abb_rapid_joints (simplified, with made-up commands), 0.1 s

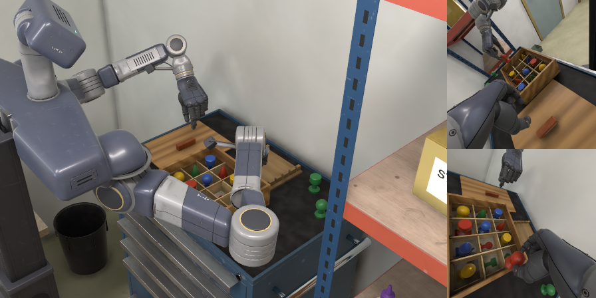R joints 63 86 -88 108 84 -54 3, 480 -169 134, 3 2 -100, 74 68 4, 16, tips 15 26 125, 15 69 125, 7 44 65, -10 42 58, -22 40 53. L joints 33 71 -60 62 97 -98 -75, 532 153 127, 0 -3 -100, 22 97 -3, 18, tips 15 -24 124, 15 -70 125, 6 -43 74, -10 -40 66, -22 -39 59. Torso joints 685. Base. Camera -350 -1043 1090, 53 62 -58, 76 -65 0
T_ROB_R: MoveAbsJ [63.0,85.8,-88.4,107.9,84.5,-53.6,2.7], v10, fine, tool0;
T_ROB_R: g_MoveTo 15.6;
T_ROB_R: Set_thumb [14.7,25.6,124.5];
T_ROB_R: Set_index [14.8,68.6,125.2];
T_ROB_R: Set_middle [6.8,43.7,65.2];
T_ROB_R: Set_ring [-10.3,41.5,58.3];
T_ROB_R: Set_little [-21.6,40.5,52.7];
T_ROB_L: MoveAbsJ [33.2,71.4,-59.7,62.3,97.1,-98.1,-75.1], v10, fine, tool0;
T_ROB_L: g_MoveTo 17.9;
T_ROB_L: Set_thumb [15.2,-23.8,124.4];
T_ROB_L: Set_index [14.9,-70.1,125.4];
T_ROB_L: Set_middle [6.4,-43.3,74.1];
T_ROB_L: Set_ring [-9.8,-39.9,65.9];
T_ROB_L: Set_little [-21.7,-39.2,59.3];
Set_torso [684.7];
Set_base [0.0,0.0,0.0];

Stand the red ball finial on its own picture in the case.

T_ROB_R: MoveAbsJ [56.9,85.6,-90.5,111.9,76.2,-52.5,15.1], v400, fine, tool0;
T_ROB_R: g_MoveTo 1.0;
T_ROB_R: Set_thumb [15.1,34.0,122.7];
T_ROB_R: Set_index [15.9,60.8,123.5];
T_ROB_R: Set_middle [6.7,43.7,65.1];
T_ROB_R: Set_ring [-10.1,41.3,58.4];
T_ROB_R: Set_little [-20.9,40.1,53.1];
T_ROB_L: MoveAbsJ [33.2,71.4,-59.6,62.3,97.2,-98.2,-75.0], v10, fine, tool0;
T_ROB_L: g_MoveTo 18.0;
T_ROB_L: Set_thumb [15.2,-24.0,124.4];
T_ROB_L: Set_index [14.5,-69.7,125.9];
T_ROB_L: Set_middle [6.3,-43.3,73.7];
T_ROB_L: Set_ring [-9.8,-40.0,66.0];
T_ROB_L: Set_little [-21.3,-39.2,58.6];
Set_base [-0.1,0.2,0.0];
